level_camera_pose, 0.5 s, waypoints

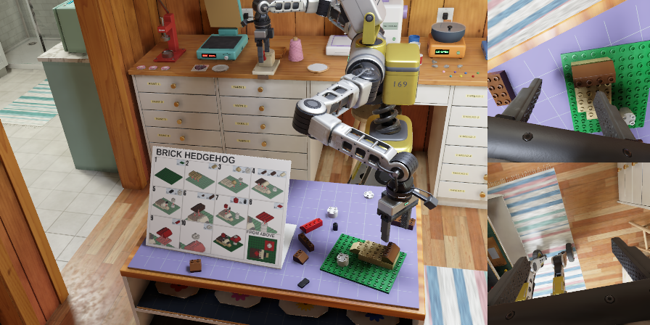R 25 790 2051, 0 100 0, 25 0 97, 110. L 339 927 1035, 0 100 0, -80 0 -60, 71. Base. Camera 1019, -4 55 84, 100 8 0
R506697763500600500525500597110 L585732509500600500420500440071 B500500500

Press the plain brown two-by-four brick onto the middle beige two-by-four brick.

R506698763 L593734526500600500400500498074
